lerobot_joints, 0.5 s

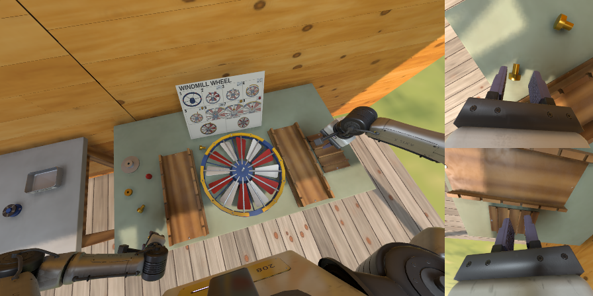R joints 58 88 -86 111 -101 64 -84, 355 -508 193, 0 1 -100, 95 32 0, 22. L joints 43 53 -128 132 0 -99 -20, 167 313 51, 33 42 -85, 78 -63 0, 42. Torso joints 483. Base. Head -15 69. Camera 214 -14 801, 35 -9 -93, -26 -97 0
{"right_j1.pos": 57.6, "right_j2.pos": 87.8, "right_j3.pos": -85.7, "right_j4.pos": 110.6, "right_j5.pos": -101.5, "right_j6.pos": 64.0, "right_j7.pos": -83.6, "right_grip.pos": 23, "left_j1.pos": 43.2, "left_j2.pos": 53.3, "left_j3.pos": -127.8, "left_j4.pos": 131.8, "left_j5.pos": 0.2, "left_j6.pos": -98.9, "left_j7.pos": -19.8, "left_grip.pos": 45, "t1.pos": 483.4, "forward.pos": 0.0, "left.pos": 0.0, "turn_left.pos": 0.0, "pan.pos": -14.9, "tilt.pos": 68.7}

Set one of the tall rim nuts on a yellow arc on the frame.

{"right_j1.pos": 57.6, "right_j2.pos": 87.7, "right_j3.pos": -85.7, "right_j4.pos": 110.6, "right_j5.pos": -101.5, "right_j6.pos": 64.0, "right_j7.pos": -83.6, "right_grip.pos": 23, "left_j1.pos": 41.3, "left_j2.pos": 54.5, "left_j3.pos": -126.2, "left_j4.pos": 130.8, "left_j5.pos": -1.2, "left_j6.pos": -98.1, "left_j7.pos": -20.5, "left_grip.pos": 45, "t1.pos": 483.4, "forward.pos": 0.1, "left.pos": 0.0, "turn_left.pos": 0.0, "pan.pos": -14.9, "tilt.pos": 68.6}
